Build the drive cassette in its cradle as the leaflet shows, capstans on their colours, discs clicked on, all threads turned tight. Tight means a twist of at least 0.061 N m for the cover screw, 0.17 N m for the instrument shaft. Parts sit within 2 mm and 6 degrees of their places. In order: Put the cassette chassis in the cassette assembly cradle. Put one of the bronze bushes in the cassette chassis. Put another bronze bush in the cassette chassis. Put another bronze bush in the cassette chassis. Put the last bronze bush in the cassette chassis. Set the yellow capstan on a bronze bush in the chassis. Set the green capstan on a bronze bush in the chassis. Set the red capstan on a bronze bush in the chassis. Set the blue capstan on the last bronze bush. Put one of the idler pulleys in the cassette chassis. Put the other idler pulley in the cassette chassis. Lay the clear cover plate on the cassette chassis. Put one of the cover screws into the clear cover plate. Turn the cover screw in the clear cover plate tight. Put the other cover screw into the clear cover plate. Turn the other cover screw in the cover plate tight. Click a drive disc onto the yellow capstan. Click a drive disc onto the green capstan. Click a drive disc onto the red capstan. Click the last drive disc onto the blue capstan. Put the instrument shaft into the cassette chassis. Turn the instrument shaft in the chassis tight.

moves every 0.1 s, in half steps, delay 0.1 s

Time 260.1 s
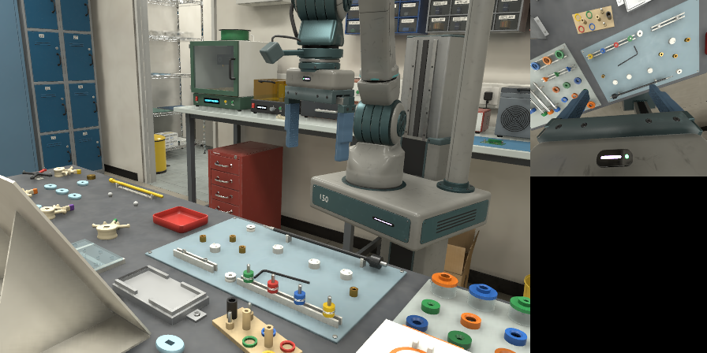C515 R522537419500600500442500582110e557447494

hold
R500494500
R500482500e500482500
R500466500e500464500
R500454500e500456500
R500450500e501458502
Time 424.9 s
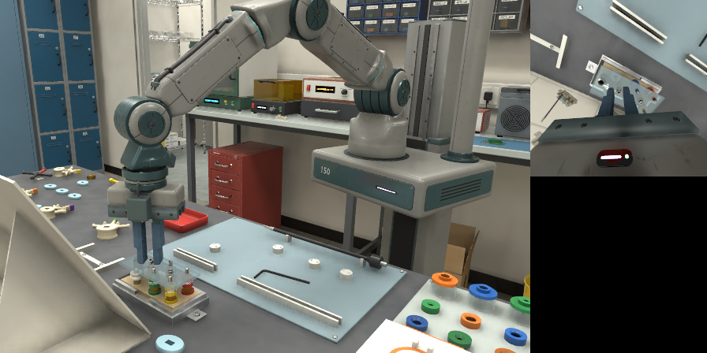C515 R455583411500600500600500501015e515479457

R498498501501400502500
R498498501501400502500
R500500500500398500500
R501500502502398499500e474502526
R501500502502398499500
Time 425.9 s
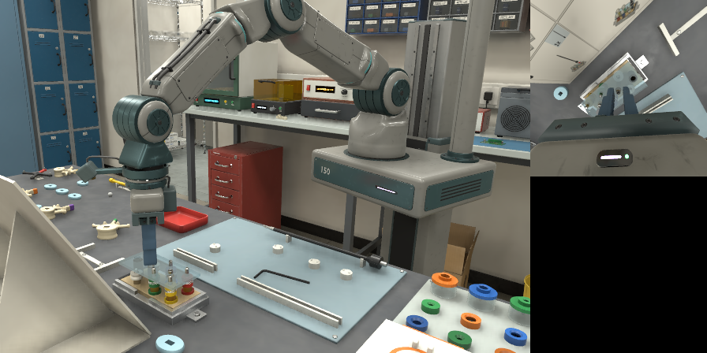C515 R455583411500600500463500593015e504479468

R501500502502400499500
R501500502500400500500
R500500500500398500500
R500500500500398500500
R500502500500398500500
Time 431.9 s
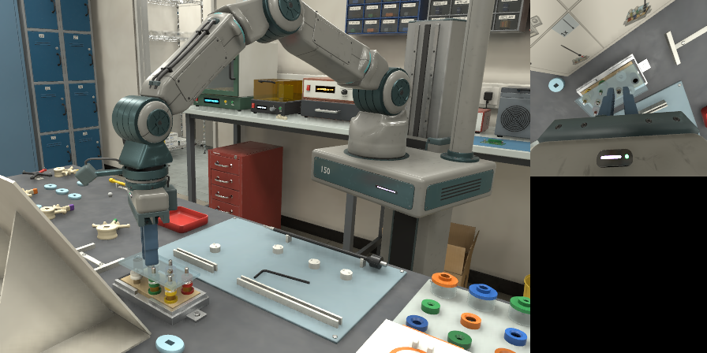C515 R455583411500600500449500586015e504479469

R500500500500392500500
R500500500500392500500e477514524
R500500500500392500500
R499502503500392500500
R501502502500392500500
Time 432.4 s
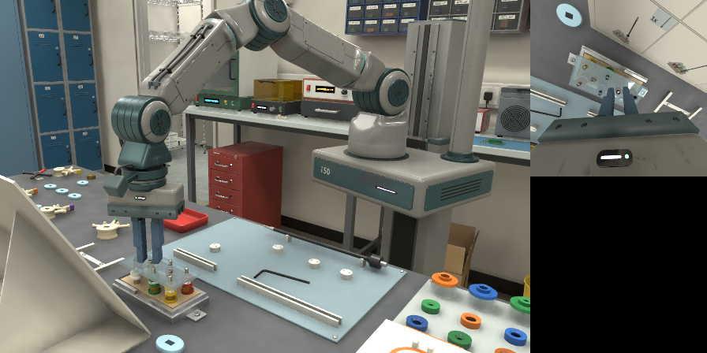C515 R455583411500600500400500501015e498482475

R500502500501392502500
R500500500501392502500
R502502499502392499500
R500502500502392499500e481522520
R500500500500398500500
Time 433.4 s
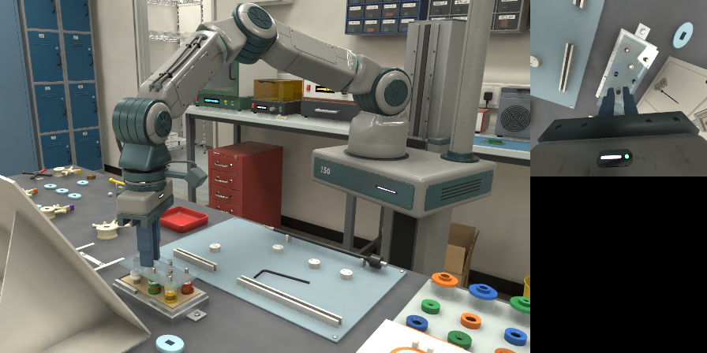C515 R455583411500600500484500401015e492488482

R500500500498592501500
R500500500500608500500
R500500500499608498500
R500500500500608500500
R500500500500608500500
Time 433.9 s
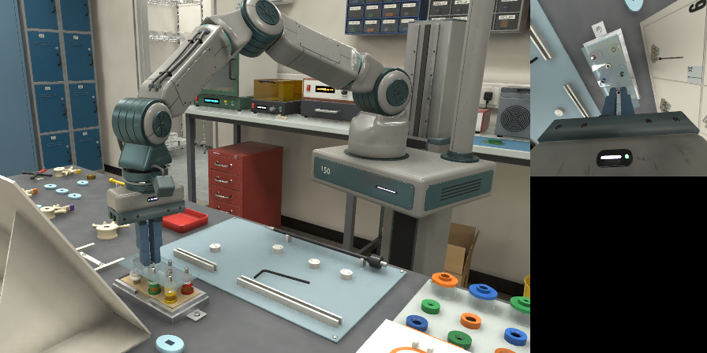C515 R455583411500600500415500447007e495485479

R500500500500608500500e514490485
R500500500500608500500
R500500500500608500500
R500500500500608500500
R500500500500608500500
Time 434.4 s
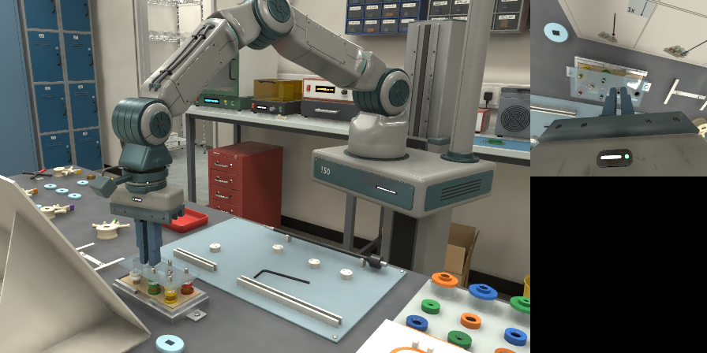C515 R455583411500600500411500546007e499481473

R500500500500608500500
R500500500500610500500
R500500500500608500500
R500500500500608500500
R500500500498608501500e516496479
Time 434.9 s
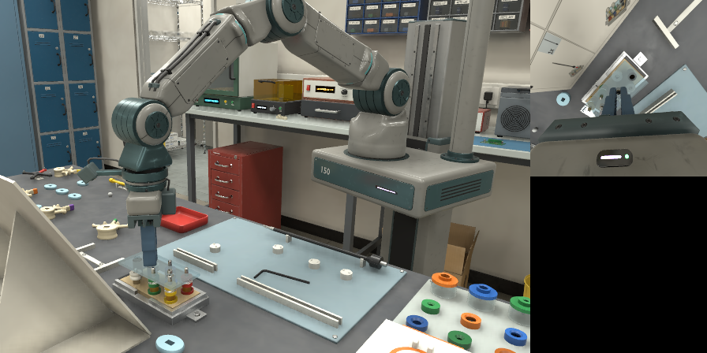C515 R455584411500600500494500600007e505479467

R500500500498608501500
R500500500500608500500
R500500500500608500500
R500500500500608500500
R500500500500608500500
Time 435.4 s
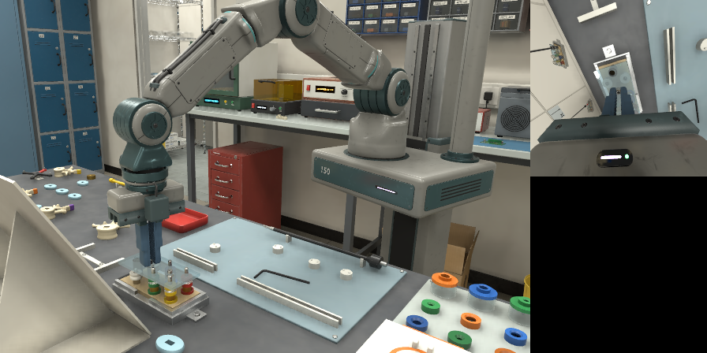C515 R455584411500600500583500556007e511478461

R500500500500608500500
R500500500500608500500
R500500500500600500500e516504484
R500500500500562500500
R500500500500522500500
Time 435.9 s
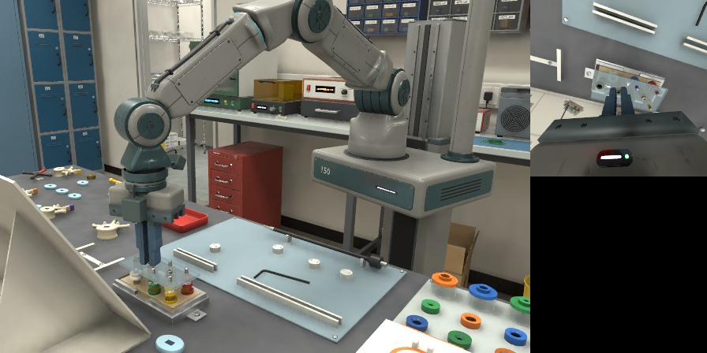C515 R455584411500600500594500465007e516479455

hold
hold
R500498500500456500510
R500496500500414500508
R498496501501400502500
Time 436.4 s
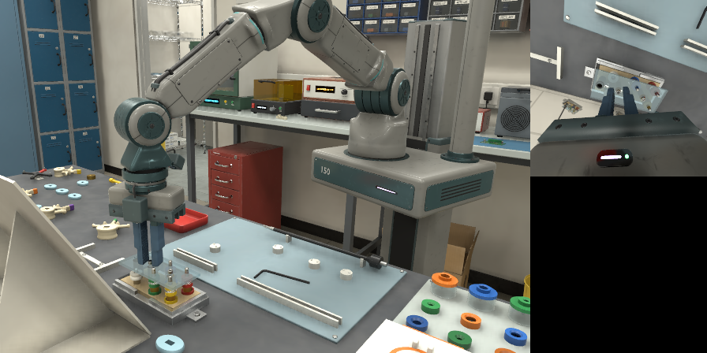C515 R455583411500600500598500482017e516479456

R500498500501398502500
R500498500500398500500
R499498503500398500500
R499498503500398500500
R500500500502398499500
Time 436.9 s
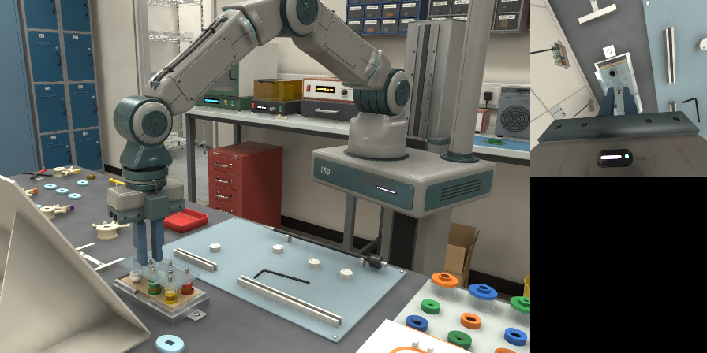C515 R455583411499600500570501571015e511478461

R500500500502398499500e475504525
R500500500500398500500
R500500500500400500500
R502500499500400500500
R500500500500398500500
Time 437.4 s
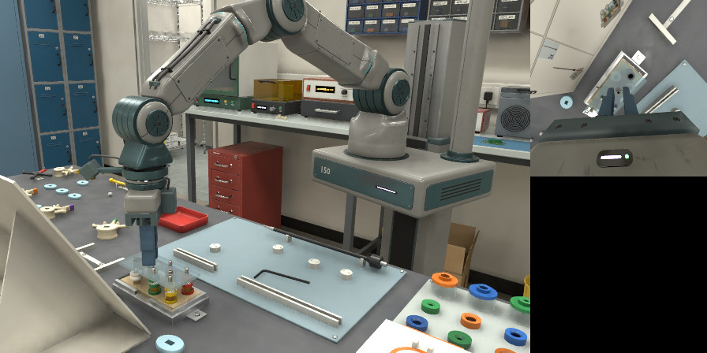C515 R455583411500600500481500598015e505479467

R499500503500398500500
R501500502502398499500
R501502502503398501500
R500502500500400500500
R500500500500400500500e479514523
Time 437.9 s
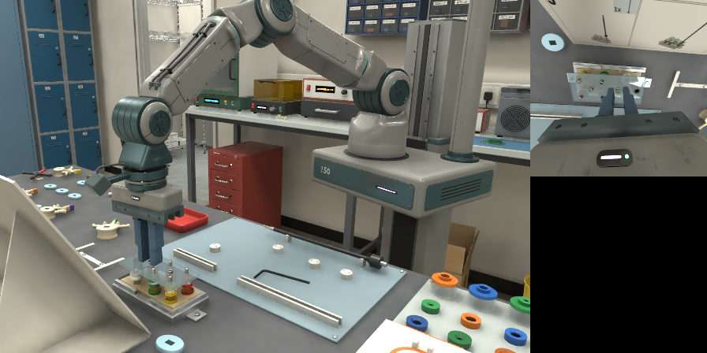C515 R455583411500600500408500540015e500480472

R498500501500398500500
R500502500500398500500
R500500500500398500500
R501500502500398500500
R500502500500398500500
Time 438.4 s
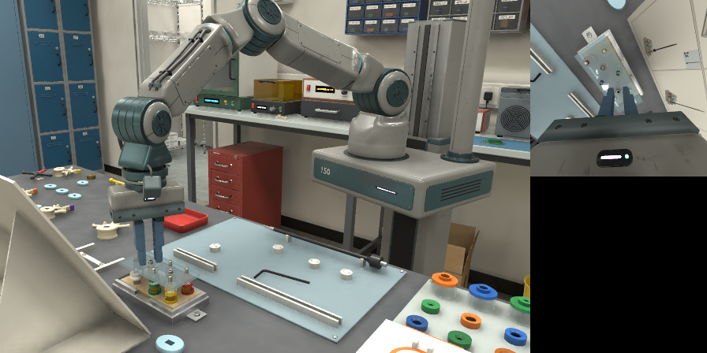C515 R455583411500600500415500447015e495484478

R500502500500406500500
R500500500500442500500
R500500500500480500500
hold
hold
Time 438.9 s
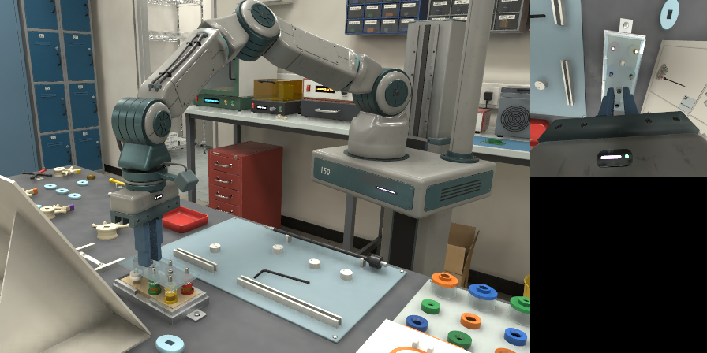C515 R455583411500600500456500410015e493487481

R500500500500544500485
R500500500500586500500e510490490
R500500500500600500500
R500500500500602500500
R500500500500602500500
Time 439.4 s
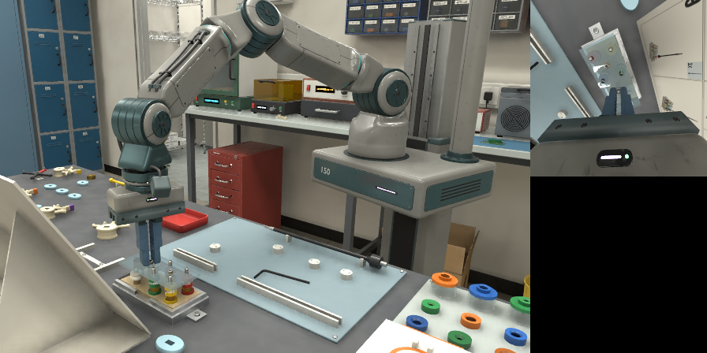C515 R455583411500600500413500452007e495485479

R500500500500600500500
R500500500500600500500
R500500500500602500500
R498500501500602500500
R497500499500600500500e514492485
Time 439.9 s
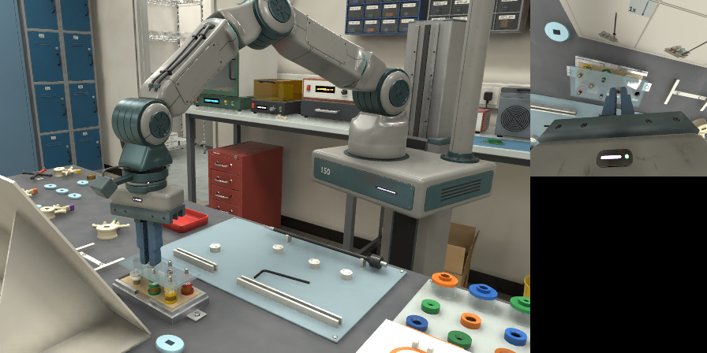C515 R455583411500600500410500545007e500481473

R497500499500600500500
R497500499501602502500
R499500498499602503500
R499500498498602501500
R500500500500602500500
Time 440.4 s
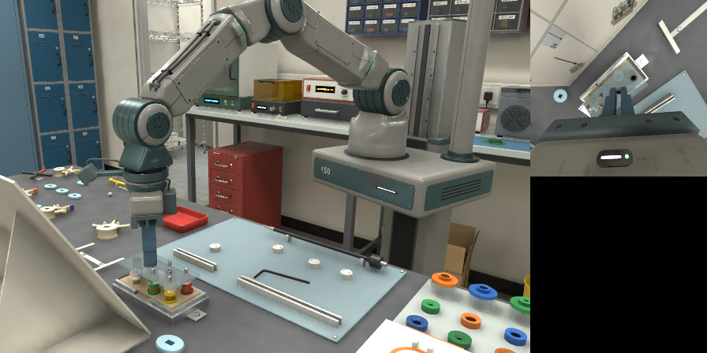C515 R455584411500600500485500599008e504479468

R500500500500594500500
R500500500500558500500
hold
hold
hold
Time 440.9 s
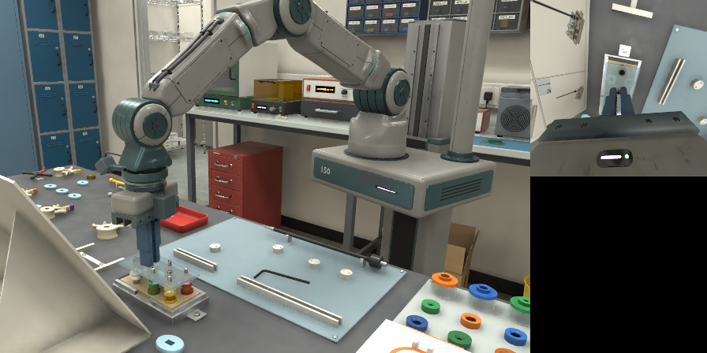C515 R455584411500600500539500592007e508479464

R500500500500544500500
R500500500500588500500e514500488
R500500500500602500500
R500500500498602501500
R500500500498604501500
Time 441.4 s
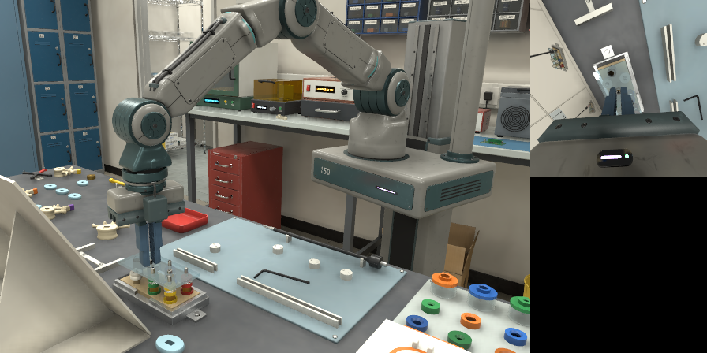C515 R455584411500600500585500553008e510479461

R500500500500604500500
R500500500500602500500
R500500500500596500500
R500500500500560500500
R500500500500522500500
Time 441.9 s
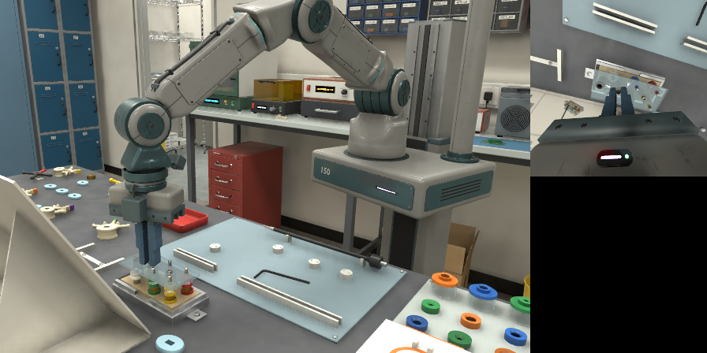C515 R455584411500600500593500464008e516479455

hold
hold
R500500500500500500523
hold
hold
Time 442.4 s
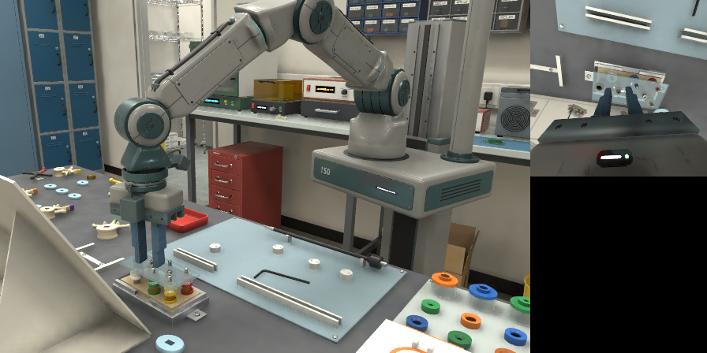C515 R455584411500600500592500460030e517480455

hold
R500500500500492500500
R501500502500456500500
R501500502500420500500
R498500501500404500500
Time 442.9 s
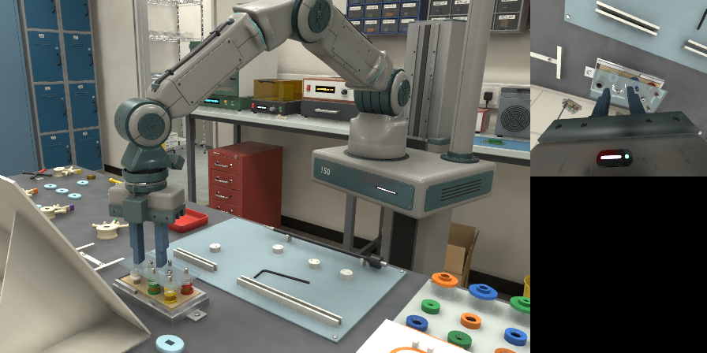C515 R455584411500600500598500482030e516479455

R498500501500400500500
R498500501500400500500e477496524
R500500500500402500500
R500500500500402500500
R500500500501400502500
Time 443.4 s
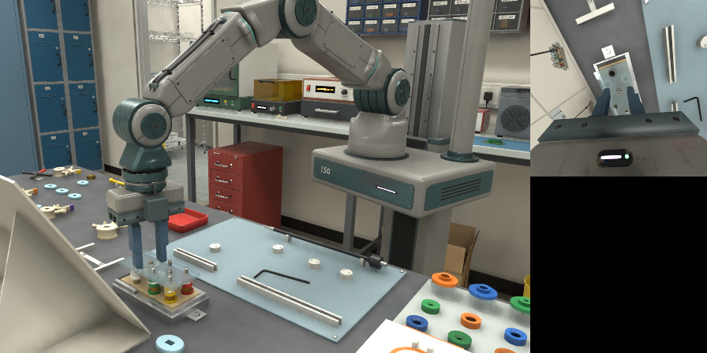C515 R455584411500600500572500569030e510479461

R498500501501400502500
R499500503502400499500
R501500502502400499500
R500500500500400500500e475506525
R500500500500402500500
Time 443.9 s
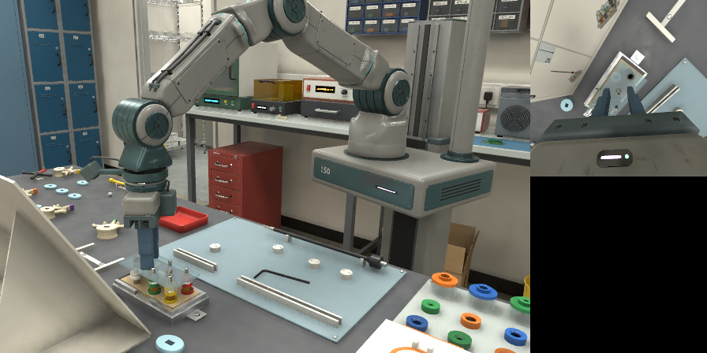C515 R455584411500600500485500599030e506479466

R498500501500402500500
R502500499500400500500
R500500500502400499500
R501500502502400499500
R501498502500408500500
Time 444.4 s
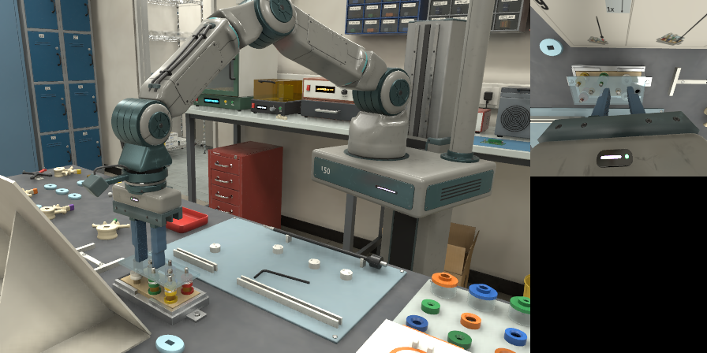C515 R455584411500600500411500546030e500481472

R503486505500446500500
R506474510500488500500
R517478530500516500500
R525492548500530500500
R530504557500534500500
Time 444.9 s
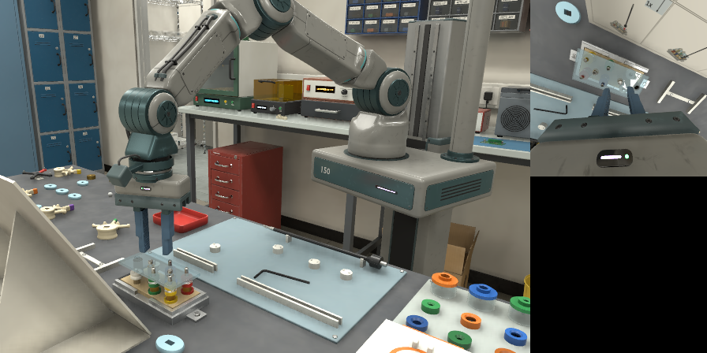C515 R458580415500600500402500522030e500477477

R531508556500536500500e511460528
R531510558500538500500
R532510557500536500500
R532510557500536500500
R531512556499536498500
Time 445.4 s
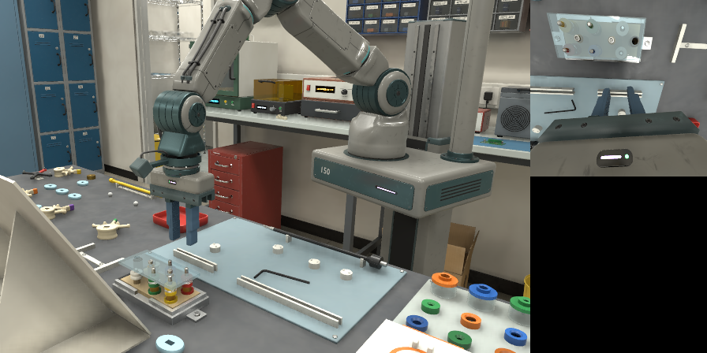C515 R466582431499600500416499554030e504465484

R531512558499536498500
R531512558502536499500
R531510556502536499500
R529512551500534500500
R519512538500534500500
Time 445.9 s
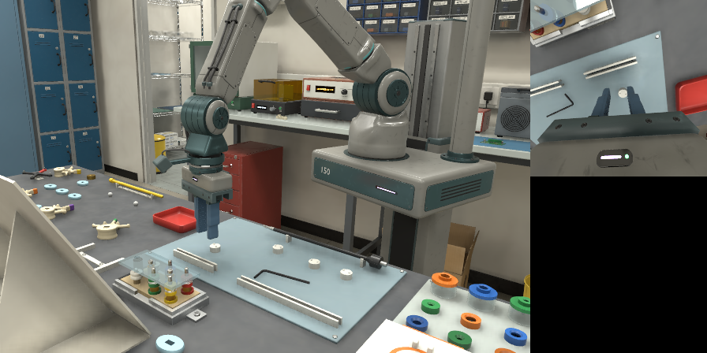C515 R475585446500600500439500579030e508457488

R512512521500532500500
R504510507500524500500
R502508503500516500500
R500504500500508500500
hold
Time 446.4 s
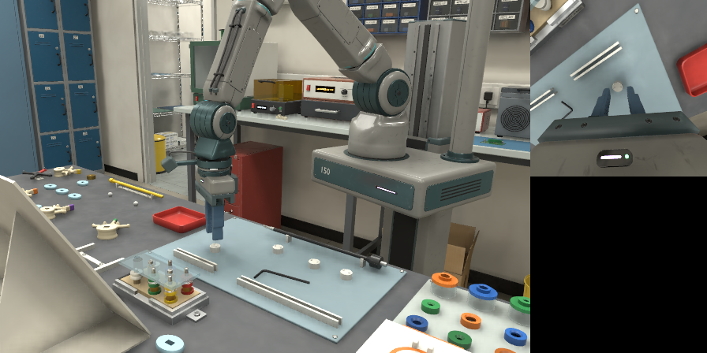C515 R477588451500600500459500591030e510456487

hold
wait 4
R500514500500500500506
R500528500
R502534499
R503530501
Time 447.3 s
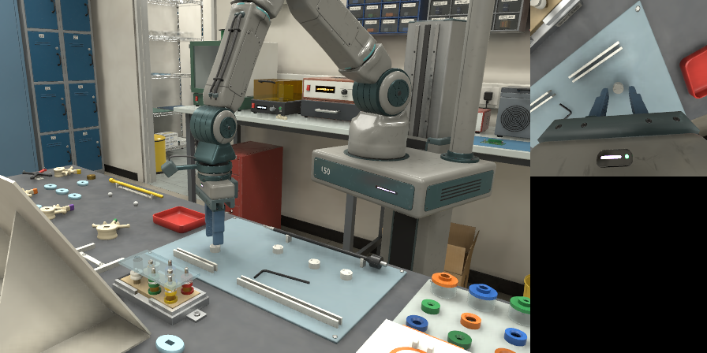C515 R477591451500600500459500591036e509458485

R501518502
R500506500
hold
hold
hold
R500500500500500500464
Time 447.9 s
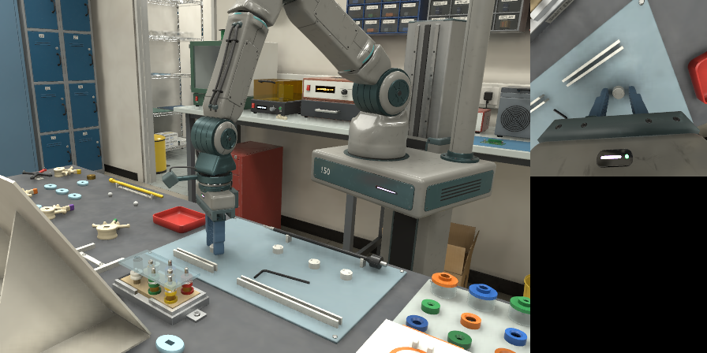C515 R477595450500600500459500591036e508460483

hold
hold
hold
R500488500
R500470500
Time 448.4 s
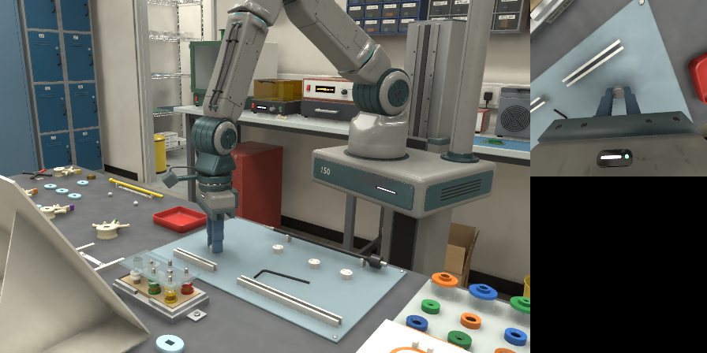C515 R477595450500600500459500591021e508460483

R497456483500496500500
R491450452500488500500
R485456424502482499500
R482470407502476499500
R479480402500474500500
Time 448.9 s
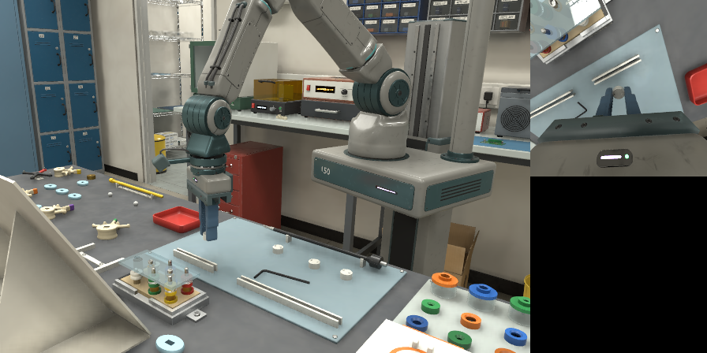C515 R475584438500600501450499586021e511457483

R478480400498474501500
R481480401498474501500e488542466
R481482401500476500500
R481484401500476500500
R483484404498476501500
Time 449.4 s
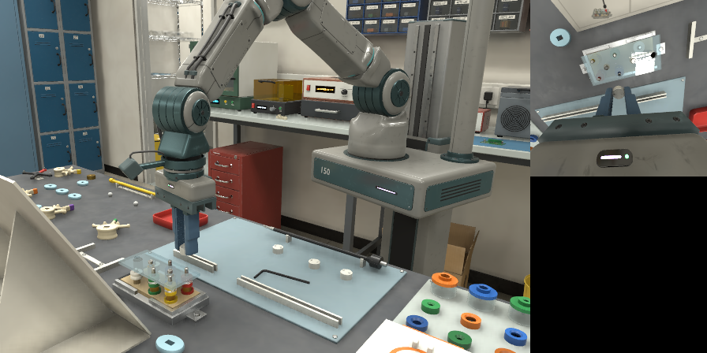C515 R469579411500600501430500572021e508468473

R485494424498480501500
R490508453500488500500
R494514478500494500500
hold
hold
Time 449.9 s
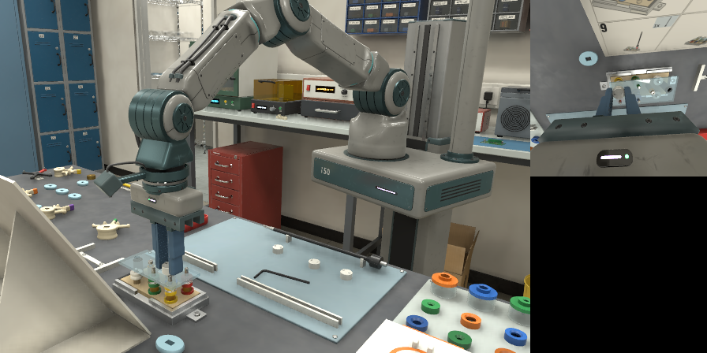C515 R466579396500600501421500562021e507481463

R500500500
hold
R500500500
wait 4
R498502501
R499506503
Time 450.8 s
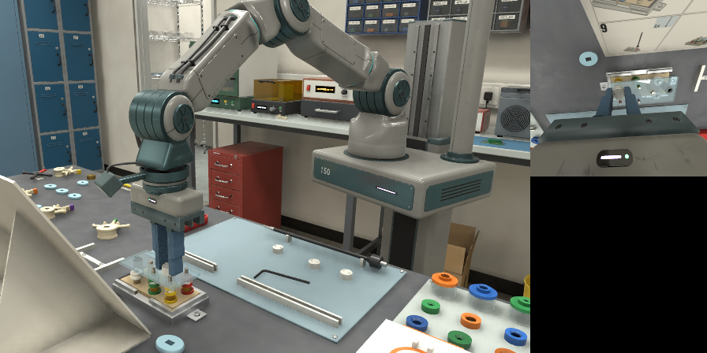C515 R466579396500600500422500562021e507481463

R501508502
R500508500
R500508500
R500510500
R500510500
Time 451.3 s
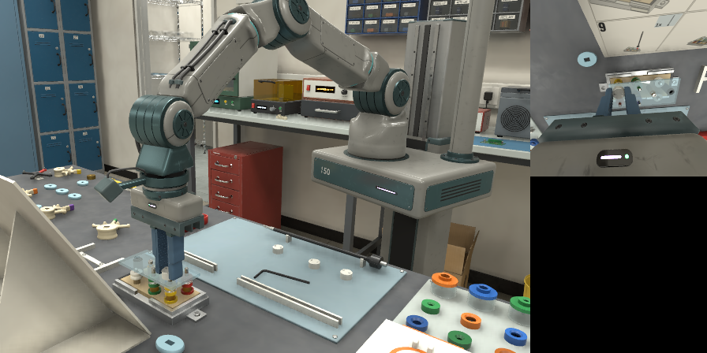C515 R466581397500600500422500562021e507482463

R500510500
R500504500
hold
hold
R500506500
R500512500
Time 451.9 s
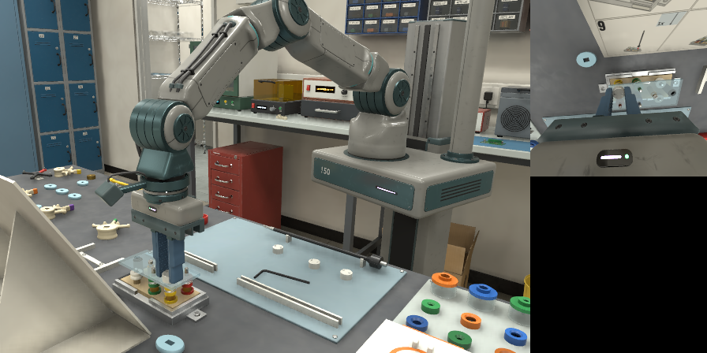C515 R466582397500600500422500562021e507482463

R500516500
R500520500
hold
hold
R500508500
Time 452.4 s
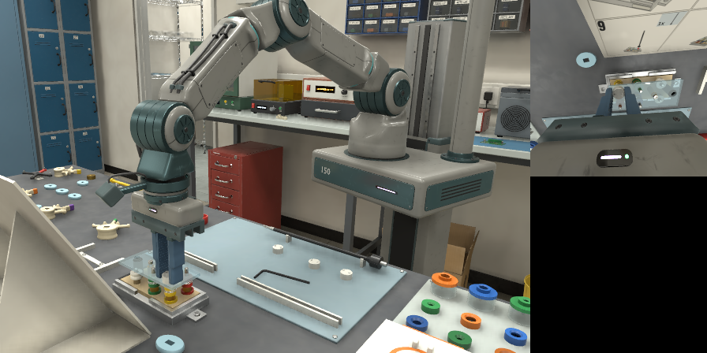C515 R466583397500600500422500562021e507483463

R501500502
R501498502
hold
hold
hold
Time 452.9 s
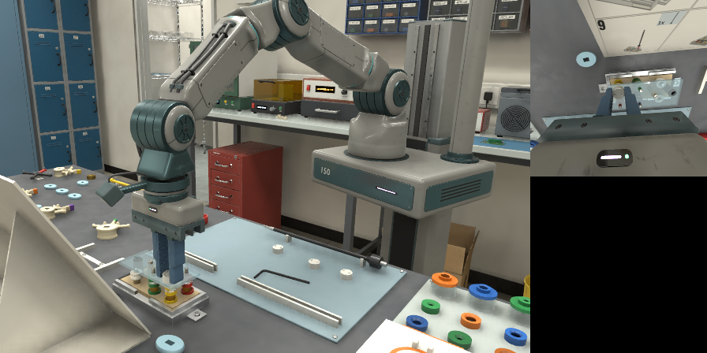C515 R466583397500600500422500562021e507482463

R500500500500500500515
hold
hold
hold
R501494502
R503480505
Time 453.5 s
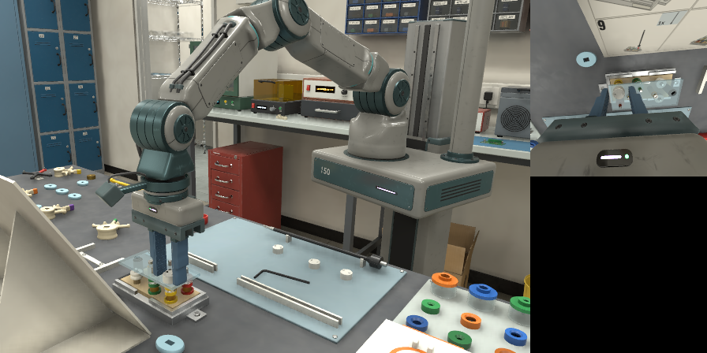C515 R466583397500600500422500562036e507482463

R513472518500498500500
R534482543500496500500
R553496565500496500500
R561506576500494500500
R563512579500494500500
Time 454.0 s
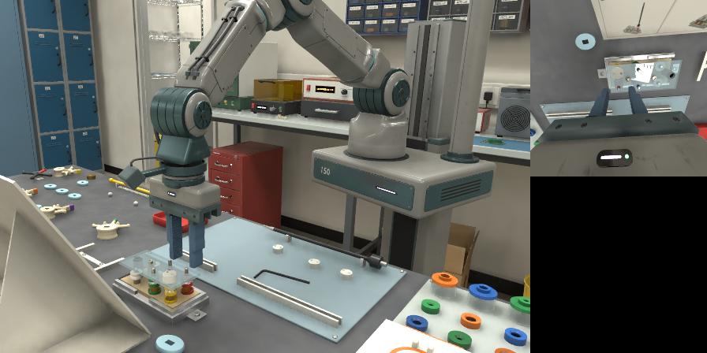C515 R473579405500600500420500560036e510471469

R563514579500494500500
R561512580500494500500e516452537
R563512579502494499500
R563514579502496499500
R562514577502496499500
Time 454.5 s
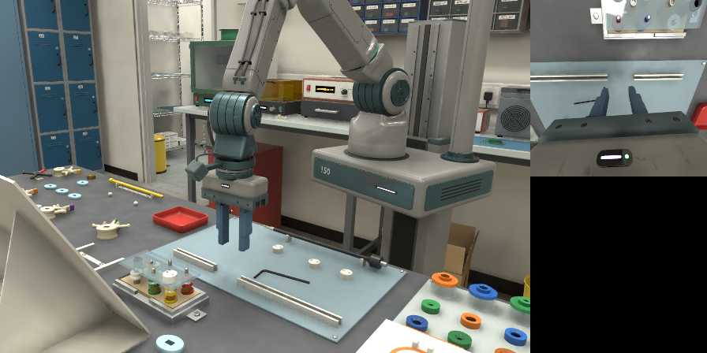C515 R491582427499600500417500555036e515456479

R562512577501494497500
R560512574499494498500
R551514566500496500500
R536518544502496499500
R520518523
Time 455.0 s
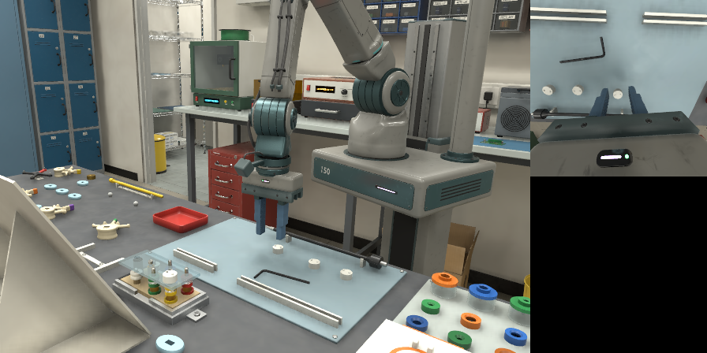C515 R507586447500600499414500552036e522448483

R508510509
hold
hold
hold
hold
hold
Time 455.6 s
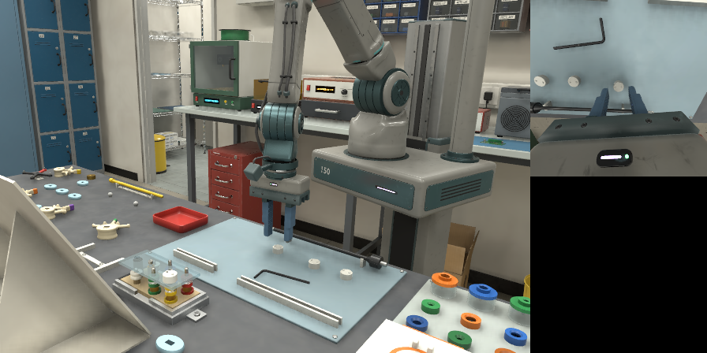C515 R510588450500600500414500551036e522448482

hold
R500514500
R501530502
R500534500
R500528500
R499516503
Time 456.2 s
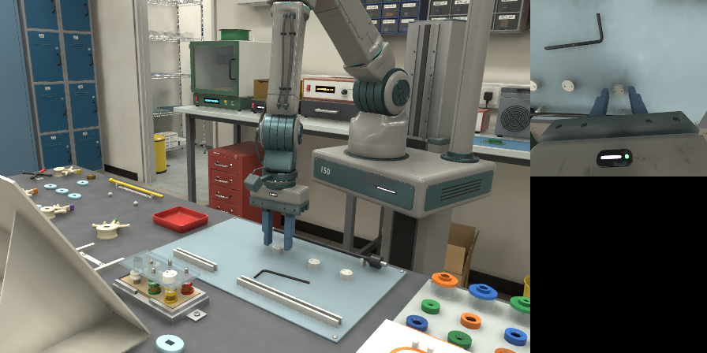C515 R510594450501600500414500551036e521451478

R501506502
hold
R500500500
hold
hold
R500500500498500501464
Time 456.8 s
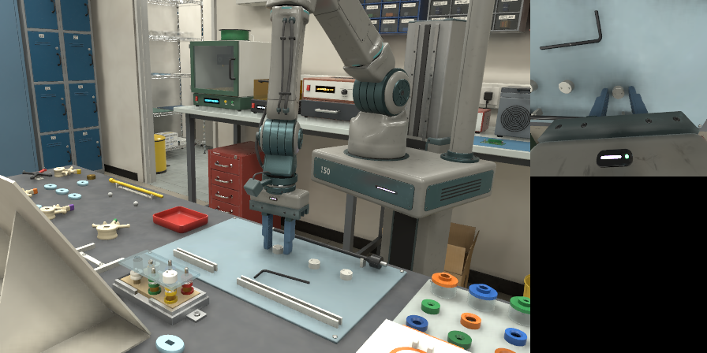C515 R510595451500600500414500551036e520453477

hold
hold
hold
R500488500
R500468500
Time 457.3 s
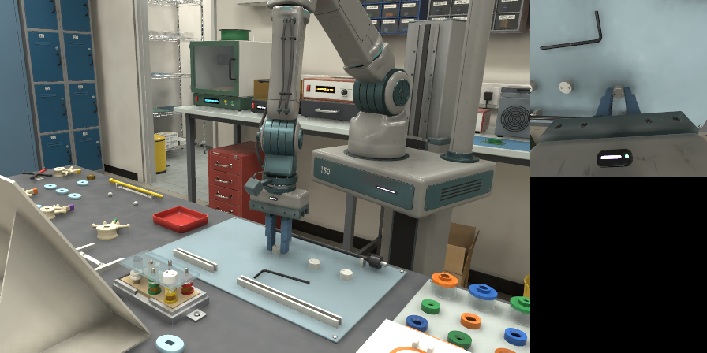C515 R510595451500600500414500551021e520453476

R486454487
R459450464502504499500
R438460443502506499500
R428474433500506500500
R425482428500506500500
